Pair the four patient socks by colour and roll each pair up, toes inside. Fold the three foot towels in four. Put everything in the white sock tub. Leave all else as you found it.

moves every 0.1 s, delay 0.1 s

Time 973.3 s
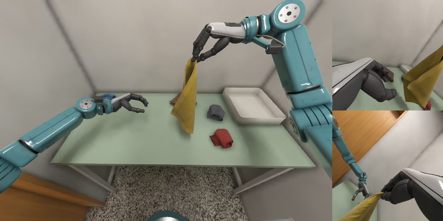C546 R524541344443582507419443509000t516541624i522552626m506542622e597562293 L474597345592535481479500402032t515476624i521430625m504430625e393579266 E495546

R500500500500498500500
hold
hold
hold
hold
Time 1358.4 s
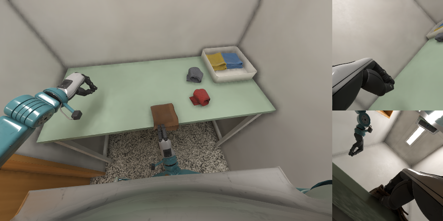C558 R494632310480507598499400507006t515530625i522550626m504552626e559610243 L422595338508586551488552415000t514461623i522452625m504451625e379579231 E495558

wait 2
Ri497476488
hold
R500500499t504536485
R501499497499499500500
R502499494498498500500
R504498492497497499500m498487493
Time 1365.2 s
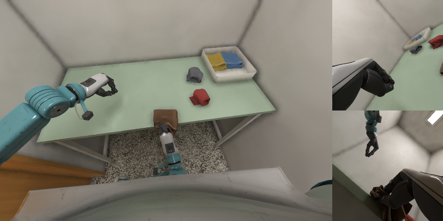C558 R495629310478540589490408539004t516531625i521550626m509551626e573609234 L446597337519590538459543420000t513461623i522452625m504451625e380577243 E495558

L535506497497513502500
L536507497496513502500
L537507497496513502500
L538508497497513502500
L538510496497513503500
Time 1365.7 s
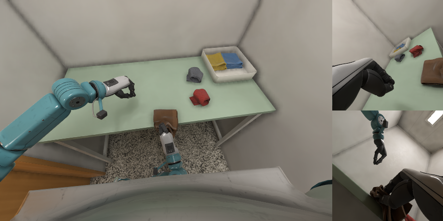C558 R495629310478540589490408539004t516531625i521550626m509551626e573609234 L465601335523593527439536429000t513460623i522452625m504451625e387580255 E495558

L539511496496513504500
L540513496496513504500
L540514496497513504500
L538516495497512503500
L536517496497511503500
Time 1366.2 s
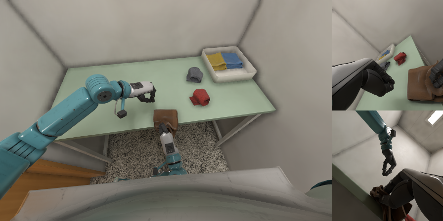C558 R495629310478540589490408539004t516531625i521550626m509551626e573609234 L486607332522596516422527444000t513460623i522452625m504451625e399583268 E495558

L534519496498510503500
L532521497499509502500
L526523498499508502500
L521524499499506501500
L515521499500504501500
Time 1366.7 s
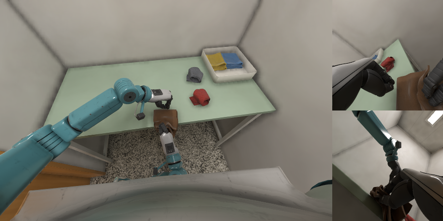C558 R494630310478540589490408539004t516531625i521550626m509551626e572609233 L501619330519598509412521458000t513460623i522452625m504451625e411586275 E495558

L510515499500503501500
L505508500
Li500498500
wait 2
L499500500
L499502500
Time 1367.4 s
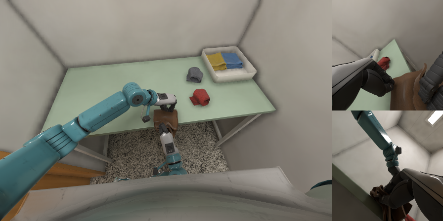C558 R495629310478540589490408539004t516531625i521550626m509551626e573609234 L506624330519598508410520461000t513460623i522452625m504451625e417588276 E495558

L499503500
L498505500
L498505500
L498506500
L498506500500500499500
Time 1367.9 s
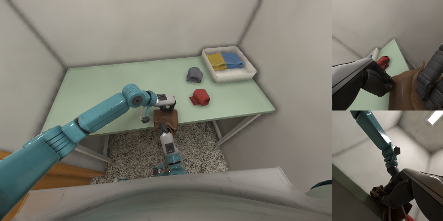C558 R495629310478540589490408539004t516531625i521550626m509551626e573609234 L505626330519598508410521461000t513460623i522452625m504451625e416588276 E495558

L497506499
L497505500
L498505500t502487496i499507497m500505498
L498505500t504476490i498514493m501509496
Lt505470485i497518490m501510494
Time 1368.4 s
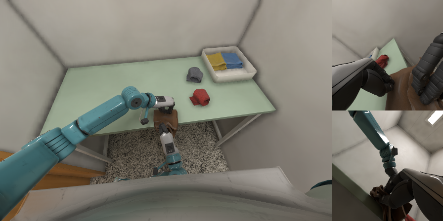C558 R495629310478540589490408539004t516531625i521550626m509551626e573609234 L504628330520598508411521461000t513460623i522453624m504451625e416589274 E495558

L499502500i498518490
hold
Lt506474487
Lt507473487i498519490
hold
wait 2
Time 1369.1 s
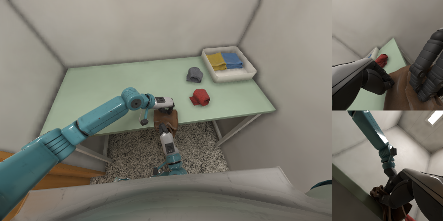C558 R495629310478540589490408539004t516531625i521550626m509551626e573609234 L503629330520598508411521461000t512455622i521453624m505450626e415589274 E495558

L501501500
hold
L501502501500500501500
hold
hold
L500500500
